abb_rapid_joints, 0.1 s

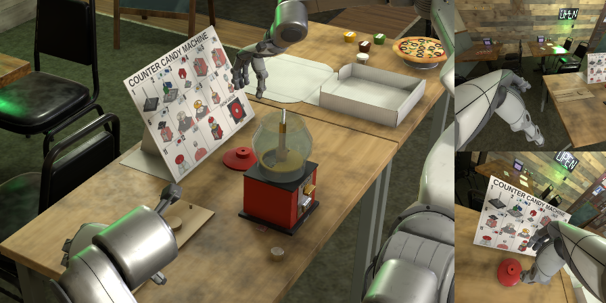R joints 99 77 -102 85 -96 49 -124, 712 -372 237, 3 9 -100, 95 -32 -1, 55, tips 13 15 134, 25 86 136, 7 87 135, -12 89 131. L joints -3 78 43 104 -78 86 -148, 443 449 392, 8 -54 -84, -99 -14 0, 104, tips 9 10 133, 25 -112 135, 6 -113 135, -11 -113 131. Torso joints 655. Base. Camera -109 1046 1092, 45 -71 -54, -85 -53 0
T_ROB_R: MoveAbsJ [98.6,76.5,-102.4,85.3,-96.0,49.4,-124.1], vmax, fine, tool0;
T_ROB_R: g_MoveTo 55.4;
T_ROB_R: Set_thumb [12.7,14.8,133.9];
T_ROB_R: Set_index [24.5,85.7,135.8];
T_ROB_R: Set_middle [6.6,87.1,135.0];
T_ROB_R: Set_ring [-11.6,89.0,131.0];
T_ROB_L: MoveAbsJ [-2.7,78.2,43.1,104.4,-78.1,85.6,-148.0], vmax, fine, tool0;
T_ROB_L: g_MoveTo 103.7;
T_ROB_L: Set_thumb [8.8,9.9,133.1];
T_ROB_L: Set_index [24.9,-112.4,134.9];
T_ROB_L: Set_middle [6.5,-112.6,135.3];
T_ROB_L: Set_ring [-11.4,-113.3,131.3];
Set_torso [654.8];
Set_base [0.0,0.0,0.0];

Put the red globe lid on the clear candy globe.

T_ROB_R: MoveAbsJ [92.9,74.5,-102.9,82.2,-97.4,42.3,-125.3], vmax, fine, tool0;
T_ROB_R: g_MoveTo 58.6;
T_ROB_R: Set_thumb [12.8,13.2,134.0];
T_ROB_R: Set_index [24.4,88.3,135.5];
T_ROB_R: Set_middle [6.6,88.2,135.0];
T_ROB_R: Set_ring [-11.6,89.5,131.0];
T_ROB_L: Set_middle [6.5,-112.5,135.3];
Set_base [0.0,0.1,0.0];
